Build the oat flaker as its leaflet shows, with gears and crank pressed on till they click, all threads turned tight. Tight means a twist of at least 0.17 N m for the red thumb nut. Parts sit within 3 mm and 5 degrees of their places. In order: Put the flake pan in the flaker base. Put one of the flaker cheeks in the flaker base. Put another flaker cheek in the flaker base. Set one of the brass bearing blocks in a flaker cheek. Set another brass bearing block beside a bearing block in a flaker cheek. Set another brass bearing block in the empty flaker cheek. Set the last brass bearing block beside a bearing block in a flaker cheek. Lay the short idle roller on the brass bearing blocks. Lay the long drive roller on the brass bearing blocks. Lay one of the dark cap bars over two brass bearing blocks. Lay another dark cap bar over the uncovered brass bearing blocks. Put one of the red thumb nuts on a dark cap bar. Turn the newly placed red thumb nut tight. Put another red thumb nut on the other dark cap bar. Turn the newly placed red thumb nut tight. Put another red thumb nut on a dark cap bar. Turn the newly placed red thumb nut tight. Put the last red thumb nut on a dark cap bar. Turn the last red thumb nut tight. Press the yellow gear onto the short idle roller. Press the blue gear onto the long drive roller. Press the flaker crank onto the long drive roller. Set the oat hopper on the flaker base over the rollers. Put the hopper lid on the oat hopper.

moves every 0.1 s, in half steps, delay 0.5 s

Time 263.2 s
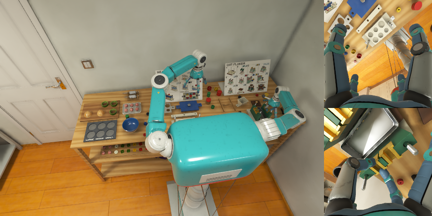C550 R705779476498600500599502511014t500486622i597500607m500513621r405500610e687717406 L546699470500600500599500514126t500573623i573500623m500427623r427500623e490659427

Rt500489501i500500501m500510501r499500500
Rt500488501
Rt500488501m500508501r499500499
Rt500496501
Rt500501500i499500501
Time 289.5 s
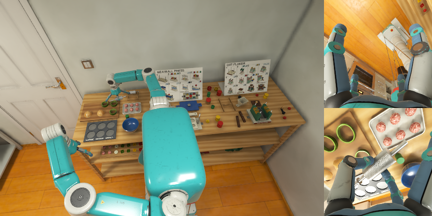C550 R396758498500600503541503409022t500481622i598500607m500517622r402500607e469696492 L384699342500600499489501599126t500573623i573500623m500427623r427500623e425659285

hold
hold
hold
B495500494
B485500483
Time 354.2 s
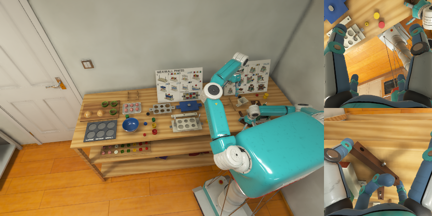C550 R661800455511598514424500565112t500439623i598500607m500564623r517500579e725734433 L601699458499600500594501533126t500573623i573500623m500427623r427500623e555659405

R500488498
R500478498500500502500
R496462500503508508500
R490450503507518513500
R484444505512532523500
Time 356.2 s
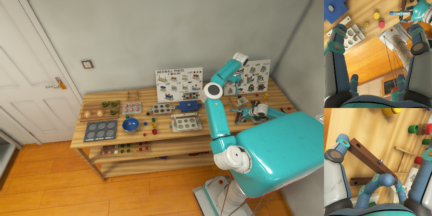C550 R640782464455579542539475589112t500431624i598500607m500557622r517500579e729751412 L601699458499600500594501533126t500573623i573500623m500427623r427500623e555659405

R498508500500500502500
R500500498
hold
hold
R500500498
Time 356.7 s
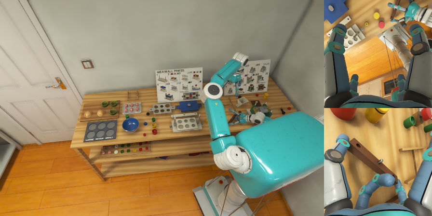C550 R634795466442565549564500577112t500431624i598500607m500557622r517500579e723760396 L601699458499600500594501533126t500573623i573500623m500427623r427500623e555659405

R500504498
R500506498
R500508498
R500508498
R502504500
R502500500
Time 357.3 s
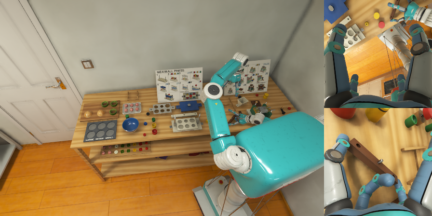C550 R634796466441564549564500577112t500431624i598500607m500557622r517500579e723760396 L601699458499600500594501533126t500573623i573500623m500427623r427500623e555659405

hold
R500498498
hold
Rt500496500m500508501
Rt500494500m500504502
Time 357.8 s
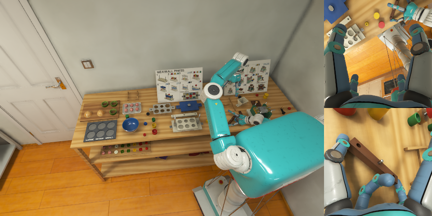C550 R634799466441564549564500577113t500431624i598500607m500557622r517500579e723761395 L601699458499600500594501533126t500573623i573500623m500427623r427500623e555659405

Rt500498501m500501503
Rt500494498m500504502
Rt500498498m500507500
Rm500509499
Rt500501500m500510498
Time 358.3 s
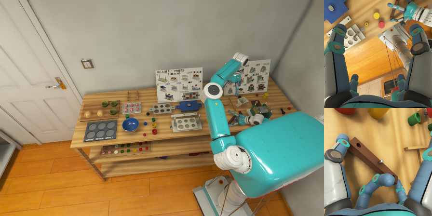C550 R634799466441564549564500577114t500430624i598500607m500557622r517500579e723761395 L601699458499600500594501533126t500573623i573500623m500427623r427500623e555659405

Rt500501500m500508498
hold
hold
R504494498
R507490493
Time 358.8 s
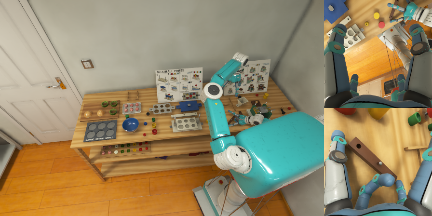C550 R634799466441564549564500577126t500424622i598500607m500567624r517500579e723761395 L601699458499600500594501533126t500573623i573500623m500427623r427500623e555659405

R513482489
R517474484
R520462482e527492491
R524452482e531488493
R524448482e529488493
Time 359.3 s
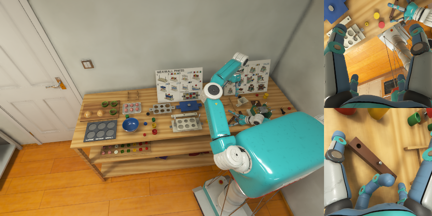C550 R634798466441564549564500577126t500425622i598500607m500574623r517500579e723760395 L601699458499600500594501533126t500573623i573500623m500427623r427500623e555659405

R522448482e526488494
R517458486e520492496
R509472491e512494499
R505486493e506498499
Re502500500
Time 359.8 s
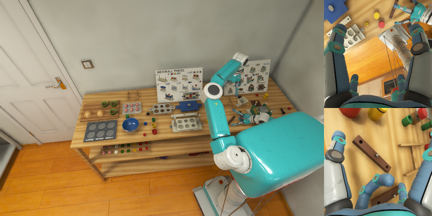C550 R640789462441564549564500577126t500425622i598500607m500574623r517500579e729759393 L601699458499600500594501533126t500573623i573500623m500427623r427500623e555659405

hold
hold
hold
hold
R500498500
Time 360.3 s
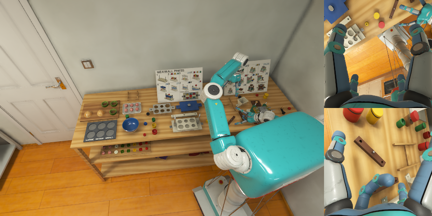C550 R643782459441564549564500577126t500425622i598500607m500574623r517500579e733757392 L601699458499600500594501533126t500573623i573500623m500427623r427500623e555659405

hold
R500498500
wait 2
Rt500506501i497500502m500496500r499500509
Rt500519504i486500511m500489503r495500514
Rt500541505i478500514m500475506r491500517
Rt500542502i478500513m500475505r489500517
Rt500535497i483500509m500475503r487500516
Rm500475500r485500515
Rm500477498r484500514
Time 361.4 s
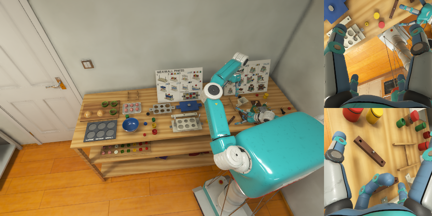C550 R643782459441564549564500577126t500428623i596500608m500572623r517500583e733757392 L601699458499600500594501533126t500573623i573500623m500427623r427500623e555659405

Rm500482497r482500513
Rm500487496r481500511
Rr479500510
Rm500496498r478500508
Rm500498499r477500506
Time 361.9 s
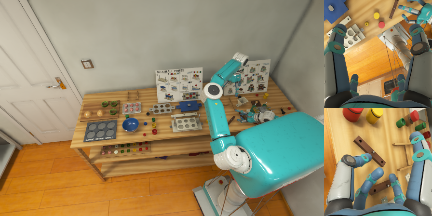C550 R643782459441564549564500577049t500477624i572500623m500539628r501500607e733757392 L601699458499600500594501533126t500573623i573500623m500427623r427500623e555659405

R500496500r476500503
R498492500502498496500r476500501
R498486500503494492500r477500500
R494484505504484482500r482500499
R489486507505474469500r486500499
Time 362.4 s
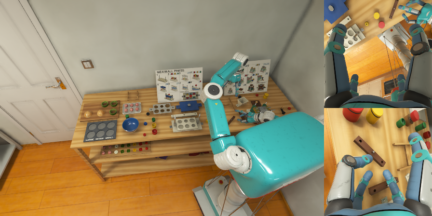C550 R643782459441564549564500577032t500478624i571500623m500523624r473500623e733757392 L601699458499600500594501533126t500573623i573500623m500427623r427500623e555659405

R485490509508464457500r489500499
R483494512507454449500r491500499
R481496512505448447500r492500499
R481496512503446449500
R481498512500442452500
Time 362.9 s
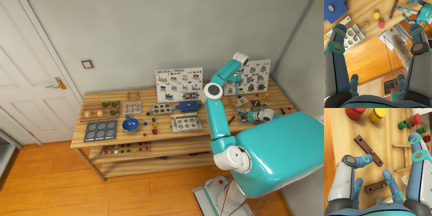C550 R642780460444569546557492582031t500478624i571500623m500522624r442500625e733755397 L601699458499600500594501533126t500573623i573500623m500427623r427500623e555659405

R481498512496440454500
R479498512492438459500
R479500510488438461500
R481502510487440465500
R483506510487444469500
